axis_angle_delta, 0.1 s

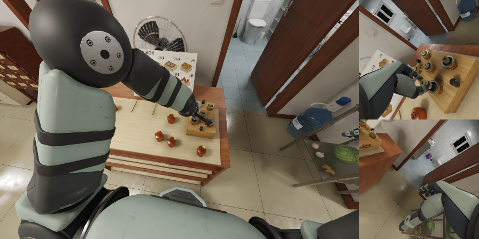R 345 -461 287, 1 0 -100, 100 -4 1, 81, tips 13 -10 103, 18 89 104, 3 90 105, -11 90 102. L 495 5 143, 6 -1 -100, -97 23 -6, 5, tips 12 -27 104, 13 -53 106, 5 -37 59, -8 -34 53. Base. Head 11 54. Camera 125 12 614, 57 11 -81, 19 -98 0

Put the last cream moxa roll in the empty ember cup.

right position: 0.0 0.0 0.0
left position: 0.0 0.2 -1.2; rotation: -0.37 -0.93 0.00 1.7; gripper: 0.0; thumb: 0.0 -0.3 -0.1; index: 0.0 0.2 0.0; middle: 0.0 0.0 0.0; ring: 0.0 0.0 0.0
base: 0.0 0.0 0.0
